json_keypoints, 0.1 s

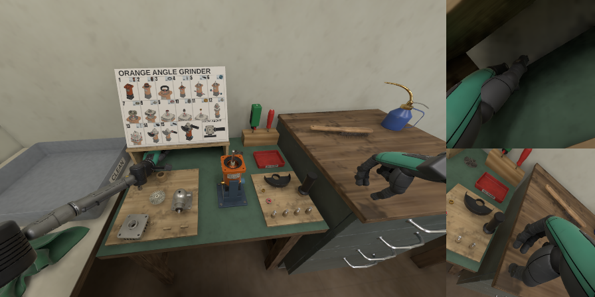R 377 -363 204, 0 0 -100, 100 3 0, 24, tips 15 27 125, 24 66 125, 6 66 126, -10 40 66, -22 39 59. L 707 305 -24, 51 -4 -86, -85 -15 -50, 0, tips 64 -96 79, 23 -80 105, 4 -85 111, -13 -78 106, -32 -69 91. Base. Head 0 31. Camera 153 0 517, 77 0 -64, 0 -100 0
{"right": {"points": [376.9, -363.5, 323.9, 355.6, -363.7, 203.8, 399.3, -362.4, 204.0], "thumb": [14.9, 27.2, 124.6], "index": [23.7, 66.2, 125.4], "middle": [6.5, 65.7, 125.6], "ring": [-9.7, 40.1, 65.8], "little": [-21.5, 39.2, 59.4]}, "left": {"points": [645.8, 308.8, 78.5, 698.8, 303.1, -29.5, 715.8, 306.0, -19.4], "thumb": [64.2, -95.9, 79.4], "index": [22.7, -80.2, 104.7], "middle": [4.4, -84.6, 111.3], "ring": [-13.3, -78.4, 105.9], "little": [-31.5, -68.8, 91.1]}, "base": [0.0, 0.0, 0.000], "head": [0.000, 0.549]}

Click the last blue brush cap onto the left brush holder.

{"right": {"points": [376.9, -363.6, 323.8, 355.7, -363.7, 203.7, 399.2, -362.5, 203.9], "thumb": [14.8, 27.3, 124.5], "index": [23.9, 66.2, 125.7], "middle": [6.5, 65.9, 125.7], "little": [-20.8, 39.0, 59.0]}, "left": {"points": [659.6, 307.6, 75.7, 715.5, 305.6, -30.9, 732.2, 308.6, -20.3], "thumb": [64.3, -95.8, 79.5], "index": [22.6, -80.2, 104.7], "middle": [4.4, -84.5, 111.2], "little": [-32.0, -69.0, 91.1]}}
